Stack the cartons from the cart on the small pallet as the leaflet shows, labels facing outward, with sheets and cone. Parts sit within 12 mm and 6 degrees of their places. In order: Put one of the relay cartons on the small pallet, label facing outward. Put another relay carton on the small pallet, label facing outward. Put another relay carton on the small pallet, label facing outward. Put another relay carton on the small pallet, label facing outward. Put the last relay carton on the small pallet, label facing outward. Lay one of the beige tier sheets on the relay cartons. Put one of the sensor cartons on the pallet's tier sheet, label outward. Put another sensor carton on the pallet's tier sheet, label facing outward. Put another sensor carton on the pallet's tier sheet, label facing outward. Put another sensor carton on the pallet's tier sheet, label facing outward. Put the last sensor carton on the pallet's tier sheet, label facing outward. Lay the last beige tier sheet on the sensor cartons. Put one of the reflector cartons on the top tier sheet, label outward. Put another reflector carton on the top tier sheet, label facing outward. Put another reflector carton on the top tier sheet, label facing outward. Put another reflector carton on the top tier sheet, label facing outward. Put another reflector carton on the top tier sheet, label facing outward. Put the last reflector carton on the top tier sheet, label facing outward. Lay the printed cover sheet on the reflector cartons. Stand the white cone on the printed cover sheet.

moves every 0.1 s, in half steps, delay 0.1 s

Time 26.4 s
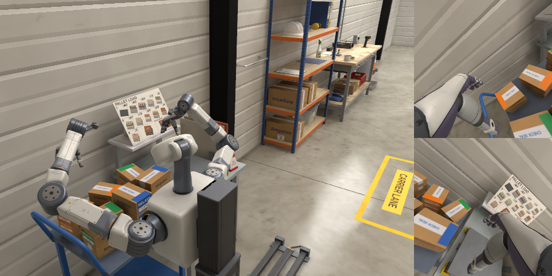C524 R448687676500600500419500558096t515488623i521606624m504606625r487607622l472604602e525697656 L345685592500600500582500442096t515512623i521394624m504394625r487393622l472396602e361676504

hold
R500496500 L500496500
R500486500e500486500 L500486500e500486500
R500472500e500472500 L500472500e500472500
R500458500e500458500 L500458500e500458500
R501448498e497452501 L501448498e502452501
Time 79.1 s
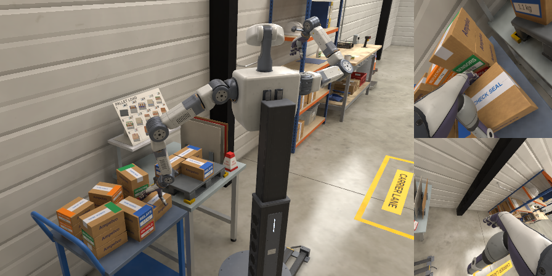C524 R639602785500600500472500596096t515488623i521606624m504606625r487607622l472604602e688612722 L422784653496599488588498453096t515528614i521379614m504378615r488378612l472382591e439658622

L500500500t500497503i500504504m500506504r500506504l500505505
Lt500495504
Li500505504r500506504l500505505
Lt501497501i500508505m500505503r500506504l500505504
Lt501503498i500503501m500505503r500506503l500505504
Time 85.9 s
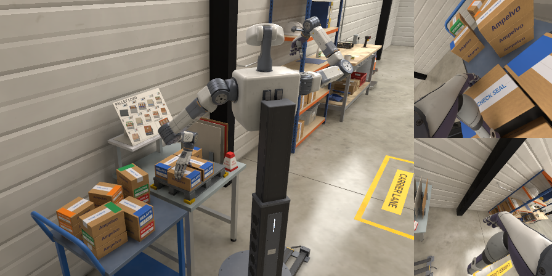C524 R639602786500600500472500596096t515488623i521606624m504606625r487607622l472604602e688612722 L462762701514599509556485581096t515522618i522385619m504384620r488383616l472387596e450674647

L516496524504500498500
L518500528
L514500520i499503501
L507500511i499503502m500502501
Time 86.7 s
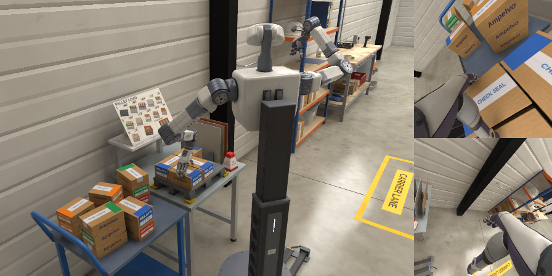C524 R639602785500600500472500596096t515488623i521606624m504606625r487607622l472604602e688612722 L465761705517598513556480580096t515522617i521382618m504383619r488383616l472387596e450675648

L499474497i500503501
L493456496498500499500
L487444494497500501500m500500499
L473436490492500502500i500500499m500499499
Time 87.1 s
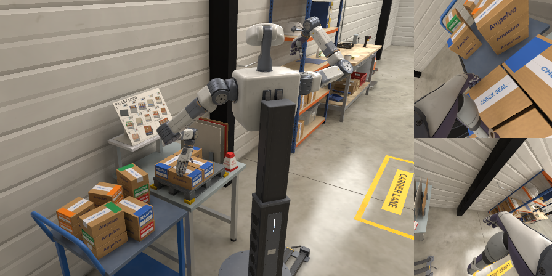C524 R639603786500600500472500596096t515488623i521606624m504606625r487607622l472604602e688612722 L465757704517598513556479580096t515523617i521385618m504384619r488382615l472387596e449673647

L458432488485500505500i500498499e471464501
L443432486481502507500
L440434487480502506500
L447442486481502505500
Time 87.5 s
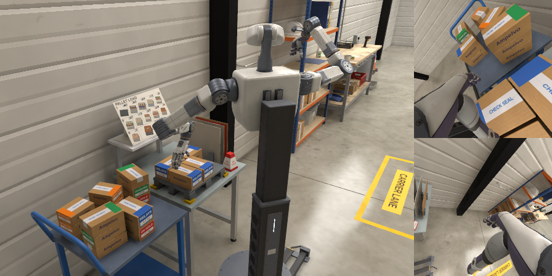C524 R639602785500600500472500596096t515488623i521606624m504606625r487607622l472604602e688612722 L457744702514599505557488581096t515523616i521384618m504383618r488382615l472387596e443667647

L457452490485500505500
L475468492491500504500
L488484497
hold
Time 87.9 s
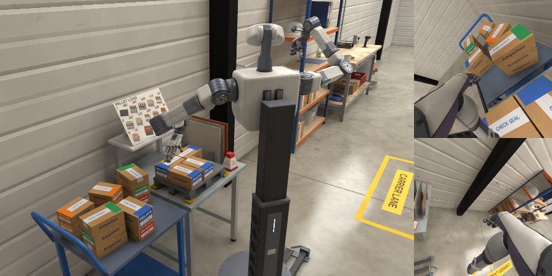C524 R639602786500600500472500596096t515488623i521606624m504606625r487607622l472604602e688612722 L448734699511599495557498582096t515523616i521383618m504383618r488382615l472387596e440662647

hold
hold
B499502495
B495506481
B491511465
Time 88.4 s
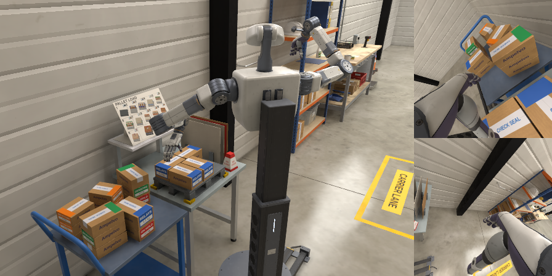C524 R639603785500600500472500596096t515488623i521606624m504606625r487607622l472604602e688612722 L448733700511599494558498582096t515523616i521383618m504383618r488382615l472387596e440662647

B489514456
B489512462
B493507478
hold
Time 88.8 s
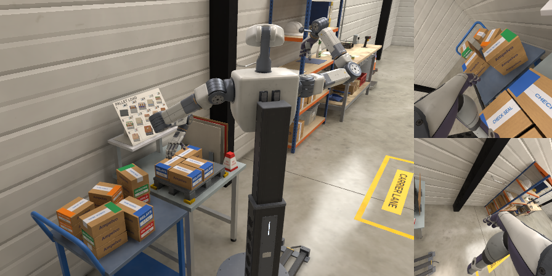C524 R651602771500600500482500598096t515488623i521606624m504606625r487607622l472604602e692612703 L452733707510599493566498575096t515523616i521383618m504383618r488382615l472387596e438662656

hold
hold
hold
hold
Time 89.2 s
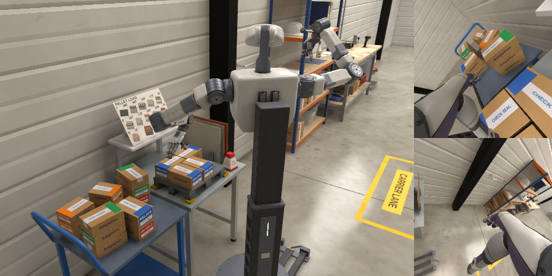C524 R652603771500600500483500599096t515488623i521606624m504606625r487607622l472604602e693612701 L452734708510599493567498574096t515523616i521383618m504383618r488382615l472387596e438662657

hold
hold
hold
hold
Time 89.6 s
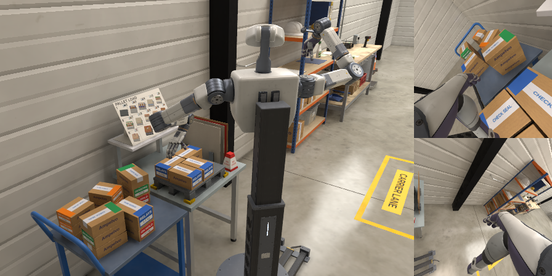C524 R652602770500600500483500599096t515488623i521606624m504606625r487607622l472604602e693612701 L452733707510599494567498574096t515523616i521383618m504383618r488382615l472387596e438662657

hold
hold
R500506496e500508500 L501506498e500508500
R499522497e500524500 L500522500e500524500
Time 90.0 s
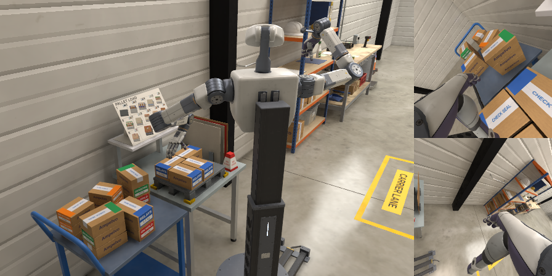C524 R652603771500600500483500599096t515488623i521606624m504606625r487607622l472604602e693612701 L452734708510599493567498574096t515523616i521383618m504383618r488382615l472387596e438662657

R499540502e500540500 L500542500e500540500
R500552504e501548498 L499552502e500548500
R501552503e501548498 L499550502e500548500
R500542500e499544502 L500540500e498544499
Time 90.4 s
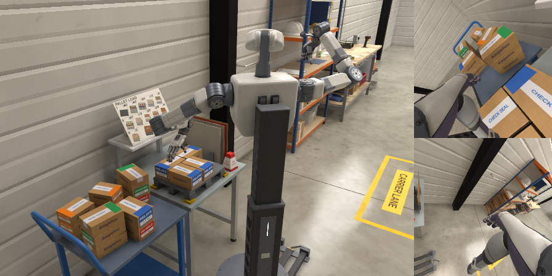C524 R652609770500600500483500599096t515488623i521606624m504606625r487607622l472604602e693619701 L452741708510599493567498574096t515523616i521383618m504383618r488382615l472387596e438668657

R501524498e498528503 L501524498e498528499
hold
hold
hold
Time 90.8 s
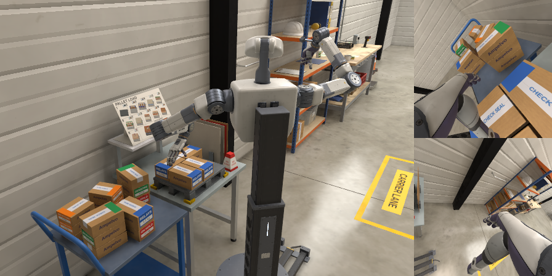C524 R652615770500600500483500599096t515488623i521606624m504606625r487607622l472604602e693625702 L452746708510599493567498574096t515523616i521383618m504383618r488382615l472387596e438674657

R500500500
hold
L496500500500502500500
L477496495500512500500
L453490492500526500500
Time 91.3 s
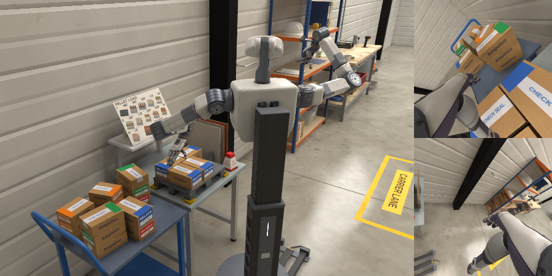C524 R652615770500600500483500599096t515488623i521606624m504606625r487607622l472604602e693625701 L451746708510599493568498573096t515523616i521383618m504383618r488382615l472387596e438674657

L422484485500544500500
L404482481500554500500
L390478477500562500500
L385480477500566500500
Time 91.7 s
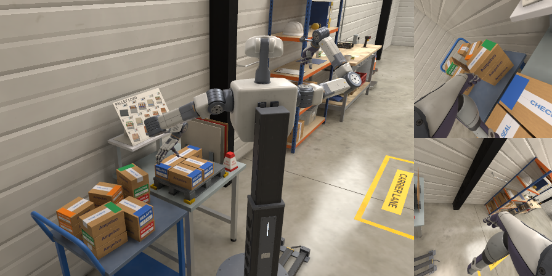C524 R652615770500600500483500599096t515488623i521606624m504606625r487607622l472604602e693625702 L436743705508599490587498550096t515523616i521383618m504383618r488382615l472387596e432666650

L381482476500568500500
L381486476502566501500
L380490473502566501500
L381494472502566501500
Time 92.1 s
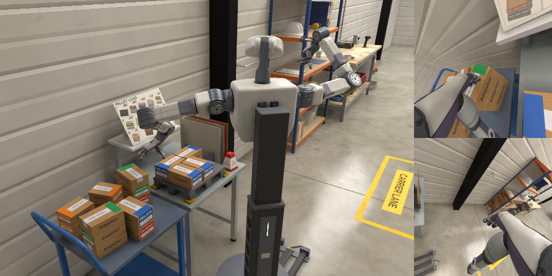C524 R652615770500600500483500599096t515488623i521606624m504606625r487607622l472604602e693625701 L412740700503599488600498506096t515523616i521383618m504383618r488382615l472387596e426650638

L382498467500568500500
L387500463502568501500
L392502455502568501500
L400500448503566499500
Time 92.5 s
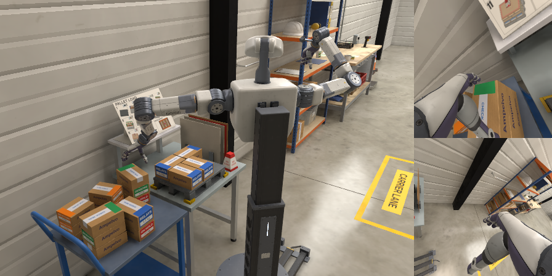C524 R652615770500600500483500599096t515488623i521606624m504606625r487607622l472604602e693625701 L389739693497599488592498460096t515523616i521383618m504383618r488382615l472387596e424636630

L410502440501566498500
L421500433503566499500
L438500422502566501500
L458500411502566501500
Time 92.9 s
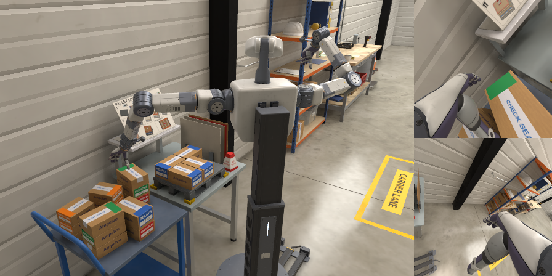C524 R652615770500600500483500599096t515488623i521606624m504606625r487607622l472604602e693625701 L372739681492599491564498424096t515523616i521383618m504383618r488382615l472387596e424628627

L486500397500566500500
L510500389503566499500
L536502381501564498500
L554506378501562498500
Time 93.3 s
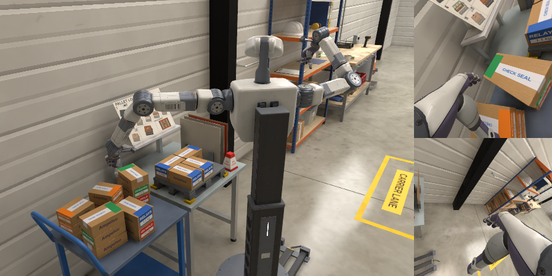C524 R652615770500600500483500599096t515488623i521606624m504606625r487607622l472604602e693625701 L370740661489599495524498403096t515523616i521383618m504383618r488382615l472387596e425626625

L568510382500558500500
L575514382500556500500
L582520386501556498500
L581526390499556497500
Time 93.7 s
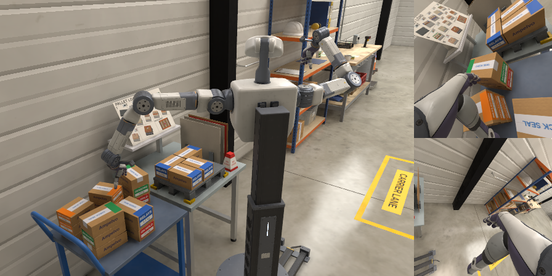C524 R652615770500600500483500599096t515488623i521606624m504606625r487607622l472604602e693625701 L383741638487599500485498401096t515523616i521383618m504383618r488382615l472387596e425625624

L580534397499554497500
L573538408498548499500
L557540430500538500500
L538536453500526500500
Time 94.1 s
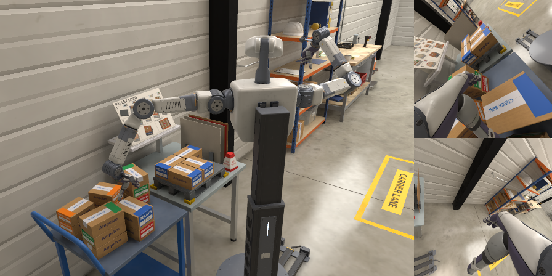C524 R652615770500600500483500599096t515488623i521606624m504606625r487607622l472604602e693625701 L398748618488599504451498413096t515523616i521383618m504383618r488382615l472387596e425632624

L520524475498514499500
hold
hold
hold
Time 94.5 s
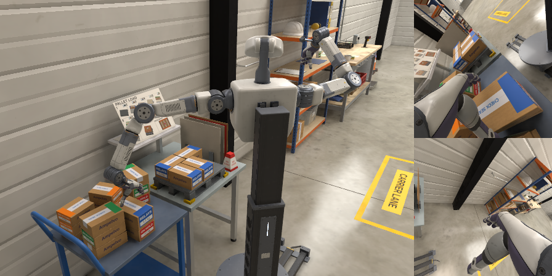C524 R652615770500600500483500599096t515488623i521606624m504606625r487607622l472604602e693625701 L401752614489599505444498417096t515523616i521383618m504383618r488382615l472387596e425638624

L501522503
L501544503
L501556503
L497550501
L499548502
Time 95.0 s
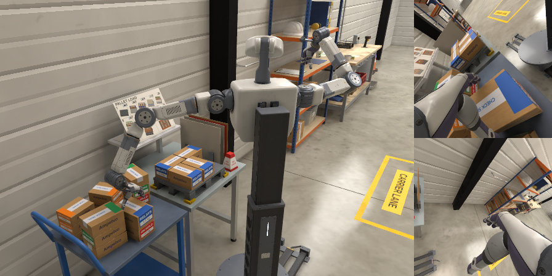C524 R652615770500600500483500599096t515488623i521606624m504606625r487607622l472604602e693625701 L402758614489599505444498417096t515523616i521383618m504383618r488382615l472387596e426645624

L502542501
L502526501
L500510500
hold
